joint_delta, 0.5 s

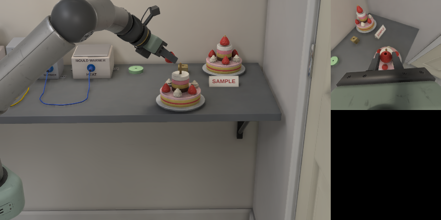R joints 51 47 75 104 78 -47 80, 702 -36 168, 75 -15 -65, -20 -98 0, 35. Torso joints 411. Camera -398 -1152 733, 63 65 -43, 72 -70 -1

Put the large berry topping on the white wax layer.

R466529474438506506461499
